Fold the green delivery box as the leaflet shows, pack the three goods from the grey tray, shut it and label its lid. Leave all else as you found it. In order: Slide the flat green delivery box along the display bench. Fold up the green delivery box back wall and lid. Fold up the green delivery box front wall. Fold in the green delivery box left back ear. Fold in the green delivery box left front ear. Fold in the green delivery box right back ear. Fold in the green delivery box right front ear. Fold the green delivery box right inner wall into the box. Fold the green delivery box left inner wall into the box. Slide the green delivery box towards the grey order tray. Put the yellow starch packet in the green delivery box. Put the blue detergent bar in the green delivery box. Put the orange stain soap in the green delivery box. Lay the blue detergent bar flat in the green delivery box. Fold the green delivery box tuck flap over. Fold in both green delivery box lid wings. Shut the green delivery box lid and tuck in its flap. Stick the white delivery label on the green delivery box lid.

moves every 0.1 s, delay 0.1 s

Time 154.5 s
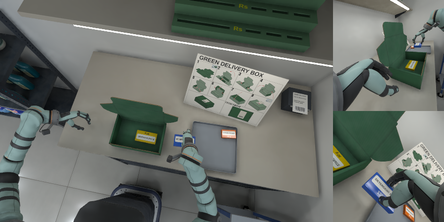C570 R523722290501600501513499599041t513521604i518573605m503576605e546721212 L410718311549579464428515433027t512481605i518441605m503441605e339710250

R450495494500502500500e478503522
R453497510500502500500e473500528
R457500525500503501500
R458502530500503501500
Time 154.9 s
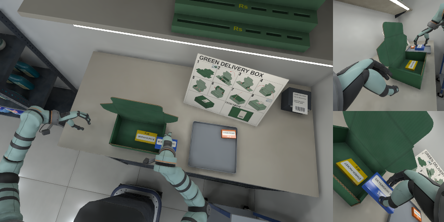C570 R502721288501600500518500598041t513521604i518573605m503576605e537722221 L410718311549579464428515433027t512481605i518441605m503441605e338710250

R459505528500502500500
R462516520
R469528512
R481540505
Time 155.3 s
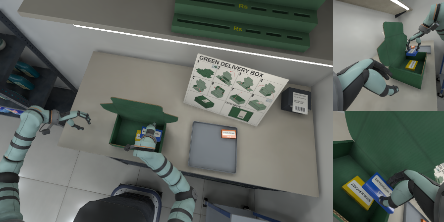C570 R484725301501600499521501598041t513521604i518573605m503576605e524720233 L410718311549579464428515433027t512481605i518441605m503441605e339710250

R492545501
R499535499
R501520499
R501512498
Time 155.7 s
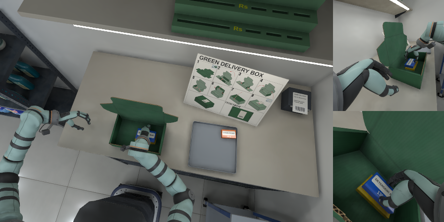C570 R478742303501600500521500598041t513520604i518573605m503575605e523723230 L410718311549579464428515433027t512481605i518441605m503441605e338710250

hold
hold
hold
R502512500
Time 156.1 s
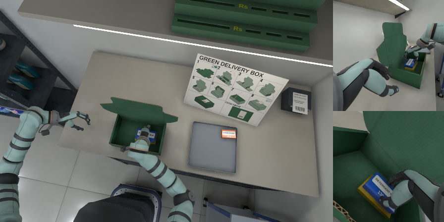C570 R478742302501600501521499598042t512521603i517574605m503576604e523723229 L409718310550579464428515433027t512481605i518441605m503441605e339710250

Rt501499501i500497501m501499501
R502511500t501487502i500503501m501502501
Rt501479501i500507500m501504501
Rt501476501m501505501
Rt501473499i501510499m500504500
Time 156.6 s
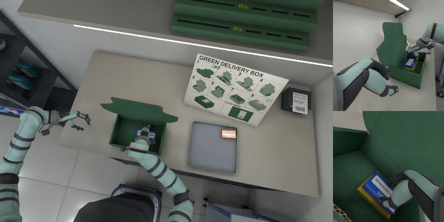C570 R478742303501600501521499598043t512519604i517573606m503577605e523723230 L409718310550579464428515433027t512481605i518441605m503441605e339710250

Rt502471498
Rt502483497i500501500
Rt500498500
R501497497t500505501i500498500m500499500
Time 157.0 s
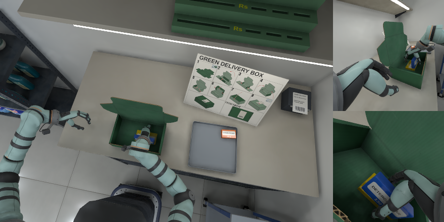C570 R478745303500600499521500598079t513490603i518582605m503581605e523724229 L410719311549579464428515433027t512481605i518441605m503441605e339710250

R501494498t499508502
R502479498t500506501e501494507
R503462497
R506455495
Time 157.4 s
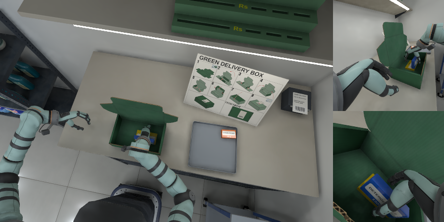C570 R479741302500600500521500598071t513496604i518580605m503581605e524723230 L409718311550579464428515433027t512481605i518441605m503441605e338710250

R511457491
R527470482500499500500
R542484473e527505480
R549491469500499500500
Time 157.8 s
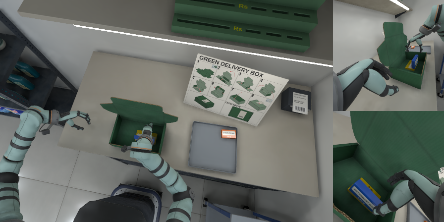C570 R485724298500600500520500598070t513498604i518580605m503580605e524722231 L409718311550579464428515433027t512481605i518441605m503441605e338710250

R551493470499498500500
R552497479499498499500
R553500490499498499500
R554504502499498500500
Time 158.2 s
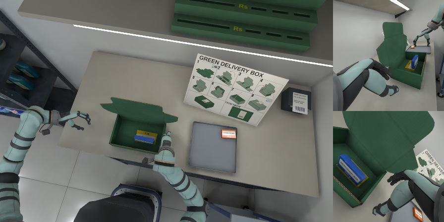C570 R506722287500600500517500598070t513498604i518580605m503580605e539723218 L410718311549579464428515433027t512481605i518441605m503441605e339710250

R554507510500498500500e517497482
R555508514
R555508515500499499500
R555508515500498499500
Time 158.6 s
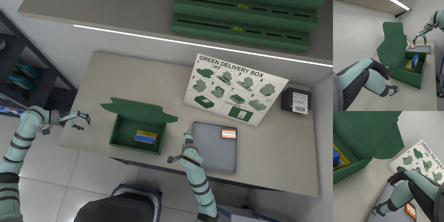C570 R530724290499600500515500599070t513498604i518580605m503580605e548721209 L410718311549579464428515433027t512481605i518441605m503441605e339710250

R555508514501498499500
R555508514501498499500e507492502
R555508515e505490508
R554508515501499500500e505487512
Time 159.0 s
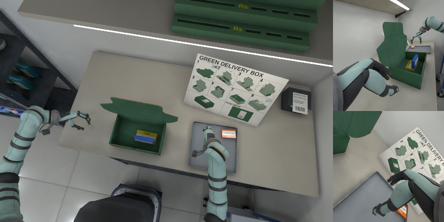C570 R554728297500600500511500599070t513498604i518580605m503580605e553717208 L410718311549579464428515433027t512481605i518441605m503441605e338710250

R554508514501498499500
R551508513500498499500
R545506512500499499500
R529504508
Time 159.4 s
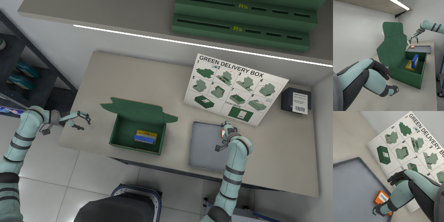C570 R578732303499600500508500600070t513498604i518580605m503580605e556710214 L410718311549579464428515433027t512481605i518441605m503441605e338710250

R514501504
hold
R500498499
hold
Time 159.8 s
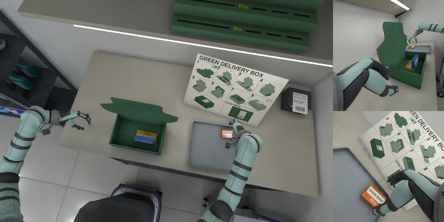C570 R587734306500600500508500600070t513498604i518580605m503580605e556706218 L410718311549579464428515433027t512481605i518441605m503441605e338710250

hold
R502514496500499500500t500504500i500496500m500497500
R505527494500498500500i500497500m500499500
R504529495t500508501i500494501m500497500
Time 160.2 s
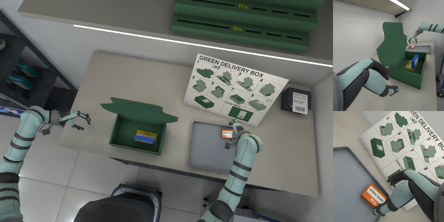C570 R587736305500600500507500600068t513499604i518579605m503580605e556706217 L410718311549579464428515433027t512481605i518441605m503441605e338710250

R501524497t500501500i500498500m500499500
R499513499t499500500m500498500
R499503499t500499500i500501500
Rm500499500
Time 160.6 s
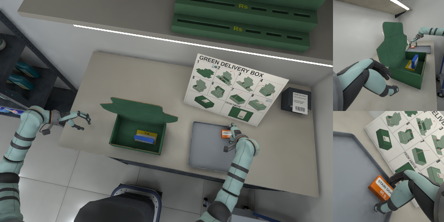C570 R588747304500600500506500600060t513503605i518575605m504577605e555709217 L410718311549579464428515433027t512481605i518441605m503441605e338710250

hold
Rt500502500i500497500m500497500
Rt500504500i500496500m500495500
Ri500496500m500495500
Rt500504500i500496500m500495500
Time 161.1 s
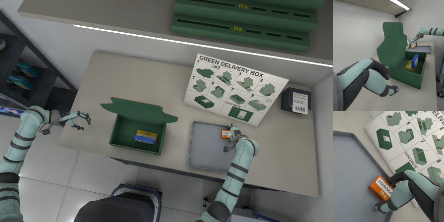C570 R588747304500600500506500600055t513505605i518573605m504573605e554709217 L410718311549579464428515433027t512481605i518441605m503441605e338710250

Rt500504500i500496500m500495500
R499499499i500496500m500495500
Rt500503500i500495500m500495500
Rt500504500i500495500m500495500
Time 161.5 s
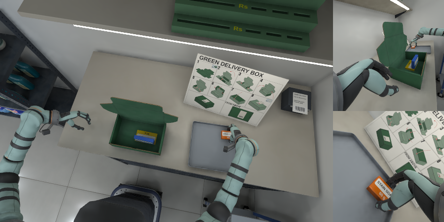C570 R588747304500600500506500600046t513509605i518569605m504568605e554709217 L410718311549579464428515433027t512481605i518441605m503441605e338710250

R500498499t500504500i500495500m500495500
Rt500499500i500495500m499500500
Rt500503500i500498500m500499500
Rt500509499i500497499
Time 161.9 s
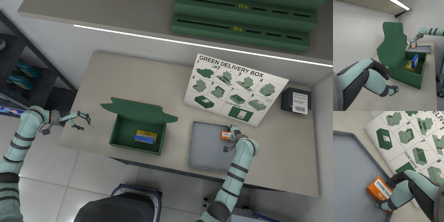C570 R588747304500600500506500600043t513509605i518564606m503565605e554709217 L410718311549579464428515433027t512481605i518441605m503441605e338710250

Rt500513498i500495499m500497499
hold
R499499499t501511499i500492499m500494499
hold
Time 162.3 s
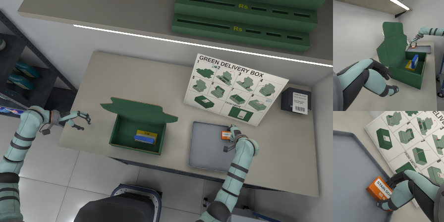C570 R588747304500600500506500600041t513512604i518565605m503565605e554709217 L410718311549579464428515433027t512481605i518441605m503441605e338710250

hold
R499500499t501512499m500495499
hold
R500500499
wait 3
R500499498
R500498498
R500494499
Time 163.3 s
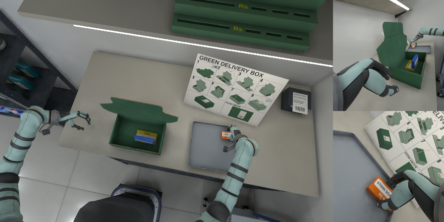C570 R588747304500600500506500600040t513511605i518564605m503564605e554709217 L410718311549579464428515433027t512481605i518441605m503441605e339710250

R499487499
R499472499
R499458498
R498453493
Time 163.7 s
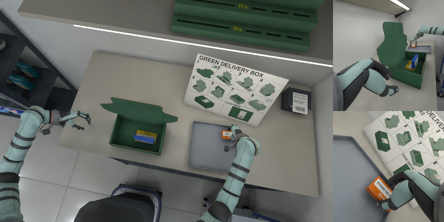C570 R588742304500600500506500600040t513511605i518564605m503564605e556708216 L410718311549579464428515433027t512481605i518441605m503441605e338710250

R498456489
R498472491
hold
hold
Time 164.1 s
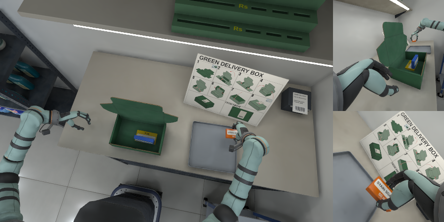C570 R587725301501600500506500600040t513511605i518564605m503564605e559704215 L410718311549579464428515433027t512481605i518441605m503441605e338710250

hold
R476497494
R453495488500501500500e494522485
R444494486500502500500e492522486
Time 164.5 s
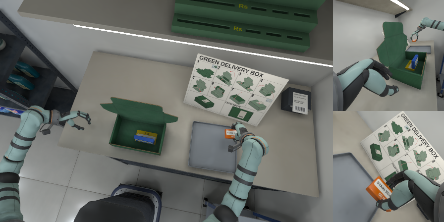C570 R584725300500600500506500600040t513511605i518564605m503564605e559705213 L410718311549579464428515433027t512481605i518441605m503441605e338710250

R443495486500502501500
R444495487500502501500
R444496487500502501500
R444496487e490511500
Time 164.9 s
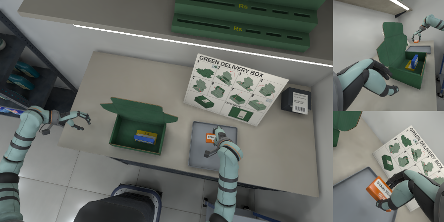C570 R559723295501600500510500600040t513511605i518564605m503564605e556714207 L410718311549579464428515433027t512481605i518441605m503441605e338710250

R444496487500501501500e489510504
R444496487500502501500e489508507
R444496487e488507511
R444495487499502501500e486505515
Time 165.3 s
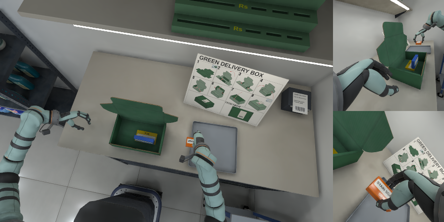C570 R535722290501600501512499599040t513511605i518564605m503564605e552718207 L410718311549579464428515433027t512481605i518441605m503441605e339710250

R444495488e484504519
R445496493500501500500e480503524
R446497500500502500500e475502529
R448497511500502501500e469500533
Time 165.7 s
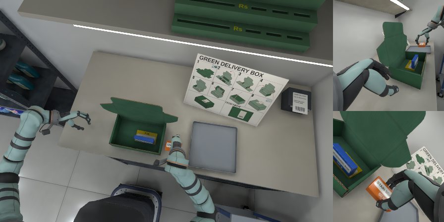C570 R511721286501600500515500599040t513511605i518564605m503564605e545720215 L410718311549579464428515433027t512481605i518441605m503441605e339710250

R449499519500501501500e464498535
R449500522500501501500
R449499523500502501500
R450498523
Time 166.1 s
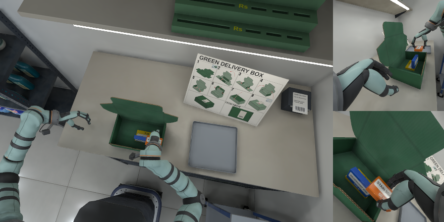C570 R488722293500600500518500598040t513511605i518564605m503564605e530719230 L410718311549579464428515433027t512481605i518441605m503441605e338710250

R450499522501501500500
R450503521501501500500e469480525
R452509520501501501500e480471526
R463522515e489478518
